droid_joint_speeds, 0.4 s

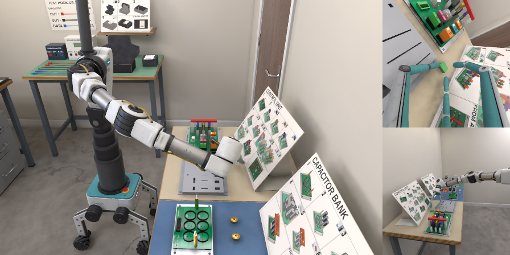R joints 87 45 -110 39 -22 80 131, 701 -280 42, 5 77 -64, 88 26 38, 42, tips 0 -28 199, 24 13 199, -24 14 199. Torso joints 290. Base. Camera 651 -1330 799, -10 86 -51, 99 10 -2

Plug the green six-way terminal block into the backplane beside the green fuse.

[-0.04, -0.03, 0.02, 0.05, 0.00, -0.08, 0.00, 0.76, 0.000, -0.006, 0.001, 0.009, 0.005, 0.003, -0.009, 0.005, 0.003, 0.000, 0.000, 0.000, 0.000]
